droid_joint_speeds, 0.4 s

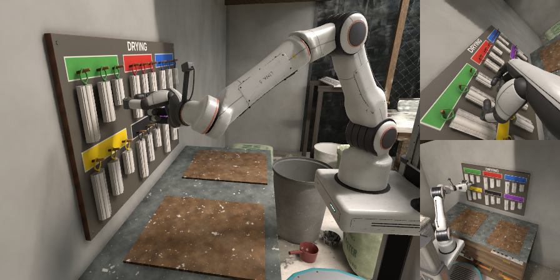R joints -29 27 94 105 -85 58, 807 132 1254, 100 -5 -1, -5 -100 -3, 30, tips 23 31 157, 23 102 158, 9 62 106, -14 57 93, -30 55 85. Torso joints 537. Base. Camera 506 857 1382, 9 -94 -32, -100 -9 -1

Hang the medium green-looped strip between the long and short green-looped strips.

[-0.04, -0.08, 0.13, 0.03, -0.06, 0.07, 0.78, 0.000, 0.000, 0.000, 0.000, 0.000, 0.000, 0.000, 0.000, 0.000, 0.000, 0.000, 0.000, 0.000, 0.000, 0.000, 0.000, 0.000, 0.000, 0.000]
